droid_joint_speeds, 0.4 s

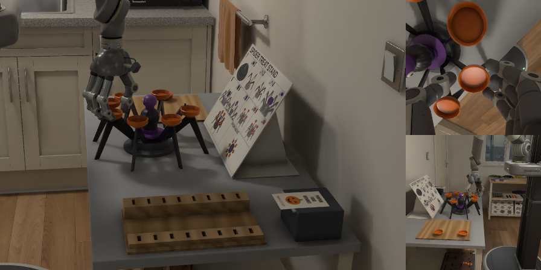R joints -36 49 -42 136 74 33 60, 404 -35 142, -1 -3 -100, -82 -57 3, 63, tips 0 -44 175, 30 29 177, 0 42 178, -30 30 177. Torso joints 920. Base. Camera 263 -1825 781, 20 91 -37, 98 -21 3

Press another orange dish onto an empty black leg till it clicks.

[-0.63, -0.25, -0.17, -0.04, -0.62, 0.09, 0.58, 0.48, 0.000, 0.015, 0.002, 0.000, -0.001, 0.003, 0.000, -0.007, 0.001, 0.000, 0.006, 0.004, -0.001, 0.000, 0.000, 0.000]
